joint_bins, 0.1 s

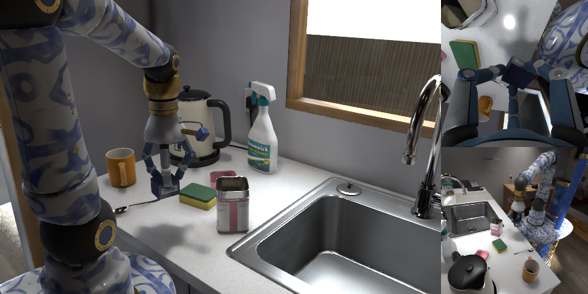R joints -18 -11 2 130 1 61 -147, 315 93 1055, 0 1 -100, -97 24 0, 39, tips 0 -25 144, 26 12 146, -27 12 146. Torso joints 536. Camera -171 -519 1438, 68 63 -38, 68 -74 -2

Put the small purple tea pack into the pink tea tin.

134 133 123 119 127 131 137 45 128 128 128 128 128 128 128 128 128 128
